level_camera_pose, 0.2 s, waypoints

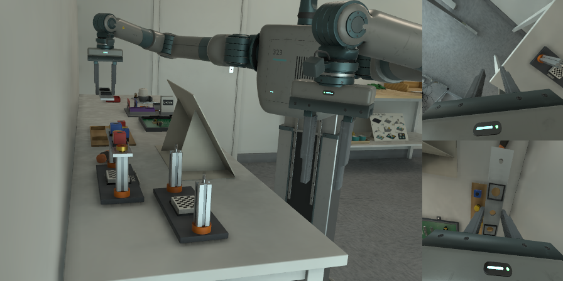R -400 224 1622, -1 100 1, -96 0 -29, 48. L 204 226 688, 0 100 1, -87 0 50, 44. Base. Camera 427, 1 24 97, 100 -5 0
R400556655499600501404500471048 L551556422500600501413500550044 B500500500

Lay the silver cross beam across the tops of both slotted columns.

R409555638500600500404500471038
